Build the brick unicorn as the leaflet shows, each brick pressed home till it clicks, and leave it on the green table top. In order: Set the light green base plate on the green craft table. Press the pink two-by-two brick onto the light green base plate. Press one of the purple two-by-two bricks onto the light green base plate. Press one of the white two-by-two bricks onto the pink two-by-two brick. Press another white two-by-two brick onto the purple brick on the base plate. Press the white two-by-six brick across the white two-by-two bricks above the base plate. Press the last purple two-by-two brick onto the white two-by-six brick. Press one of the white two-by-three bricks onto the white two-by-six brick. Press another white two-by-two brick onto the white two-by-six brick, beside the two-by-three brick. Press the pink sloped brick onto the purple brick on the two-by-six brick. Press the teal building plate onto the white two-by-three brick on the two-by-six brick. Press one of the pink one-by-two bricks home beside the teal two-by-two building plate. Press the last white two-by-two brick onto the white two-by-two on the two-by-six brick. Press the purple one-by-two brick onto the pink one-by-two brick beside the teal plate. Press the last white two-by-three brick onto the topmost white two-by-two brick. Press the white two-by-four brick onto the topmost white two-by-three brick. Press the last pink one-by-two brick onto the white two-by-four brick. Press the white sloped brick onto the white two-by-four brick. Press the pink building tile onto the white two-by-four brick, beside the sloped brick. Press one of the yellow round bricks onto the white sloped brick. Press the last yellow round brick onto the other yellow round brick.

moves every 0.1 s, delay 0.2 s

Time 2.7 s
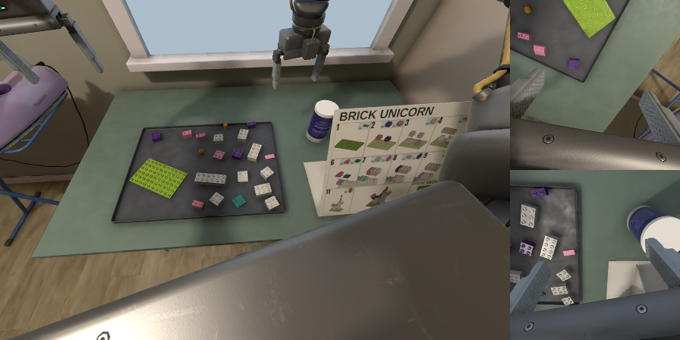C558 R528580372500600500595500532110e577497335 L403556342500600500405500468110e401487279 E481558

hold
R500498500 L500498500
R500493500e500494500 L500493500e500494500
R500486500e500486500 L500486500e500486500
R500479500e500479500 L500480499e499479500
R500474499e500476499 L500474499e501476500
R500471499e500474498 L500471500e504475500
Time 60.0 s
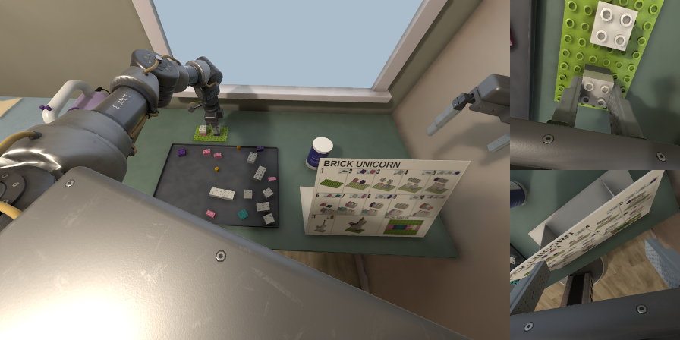C559 R614580318500600500592500461110e626497258 L454666408500600500504500600030e438567355 E523558

hold
hold
hold
L500500500
hold
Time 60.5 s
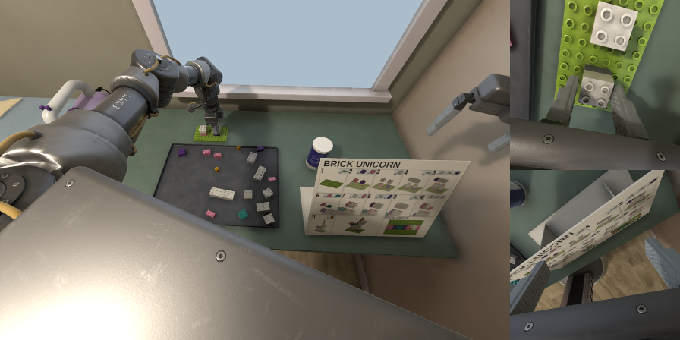C559 R614580318500600500592500461110e626497258 L454666408500600500504500600045e438568355 E523558

L500498499
L500493500
L500486499
L501478491500501500500
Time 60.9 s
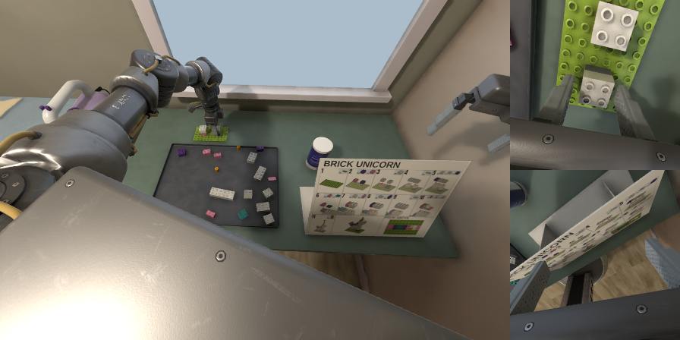C559 R614580318500600500592500461110e626497258 L454666408500600500504500600047e437567355 E523558

L503473478e466472502
L506479460499503499500e456474497
L508489443499504500500e455483493
L510498433499504500500e458493490
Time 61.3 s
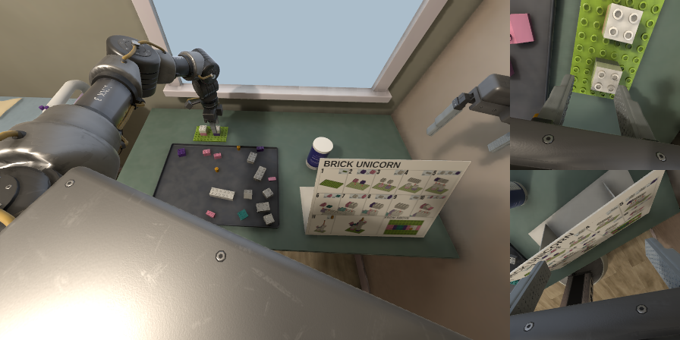C559 R614580318500600500592500461110e626497257 L454658403499600501505499600047e430560356 E523558

L512501430500504500500e467498491
L512503430499505500500e476502492
L512503429499505500500e486504495
L512503429499505500500e492505497
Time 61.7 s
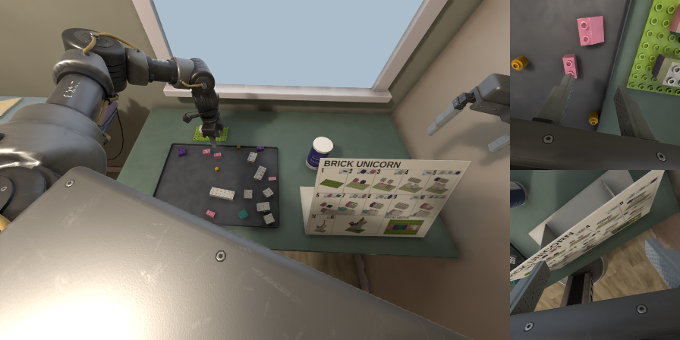C559 R614580318500600500592500461110e626497258 L459656378500600501510499599047e414556353 E523558

L511503429499505500500e499508499
L511503429499505500500e506508502
L511504431499504500500
L510507438499504500500
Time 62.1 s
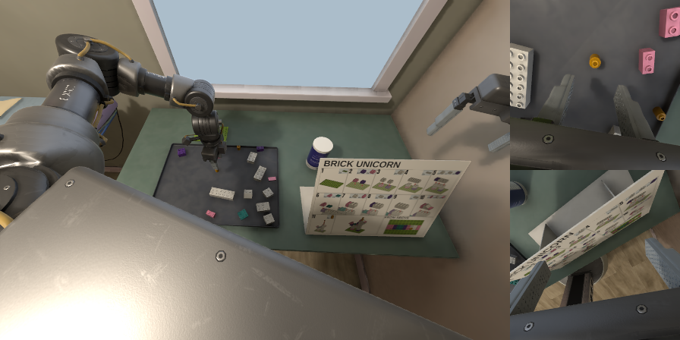C559 R614580318500600500592500461110e626497258 L463657351500600501517499599047e410558351 E523558

L509510448
L505513467
L503514484
L501510496
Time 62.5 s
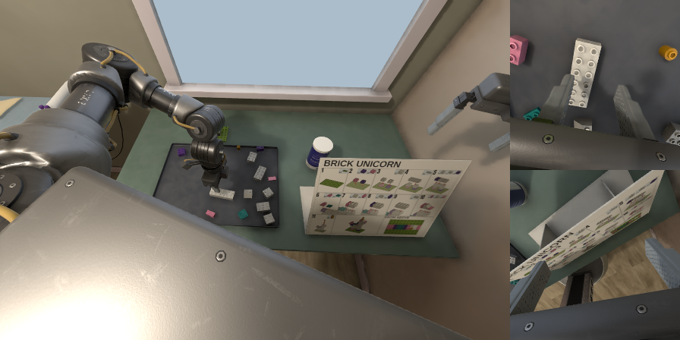C559 R614579318500600500592500461110e626497258 L466659329500600500521500598047e417563353 E523558

hold
hold
hold
L500503499
